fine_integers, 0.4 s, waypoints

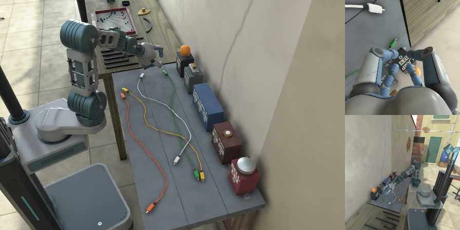R 622 124 124, 67 26 -70, 73 -7 68, 36, tips 0 -28 158, 27 0 158, 0 27 158, -28 0 158. Camera 48 -985 990, 36 60 -71, 86 -52 0
62205,12422,12397,18239,18870,10101,3606,0,-2763,15774,2746,0,15773,0,2743,15774,-2769,0,15775

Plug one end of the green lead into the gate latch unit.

62772,12449,11734,22585,13974,10080,3590,0,-2758,15777,2760,0,15827,0,2757,15827,-2761,0,15780
